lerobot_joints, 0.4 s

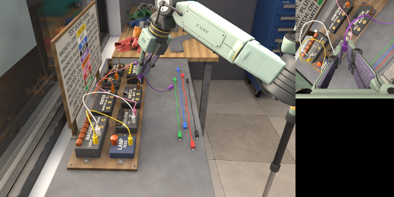R joints -65 105 66 102 77 86 13, 759 52 213, 37 -18 -91, -78 -60 -20, 11. Torso joints 605. Base. Camera 697 854 594, 5 -85 -52, -100 -4 -2
{"j1.pos": -65.4, "j2.pos": 104.6, "j3.pos": 66.5, "j4.pos": 101.6, "j5.pos": 76.7, "j6.pos": 85.7, "j7.pos": 12.7, "grip.pos": 9, "t1.pos": 604.8, "forward.pos": 0.0, "left.pos": 0.0, "turn_left.pos": 0.0}

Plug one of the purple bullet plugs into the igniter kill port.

{"j1.pos": -62.8, "j2.pos": 97.9, "j3.pos": 69.1, "j4.pos": 104.1, "j5.pos": 85.4, "j6.pos": 70.2, "j7.pos": -0.9, "grip.pos": 0, "t1.pos": 604.8, "forward.pos": 0.0, "left.pos": 0.0, "turn_left.pos": 0.0}
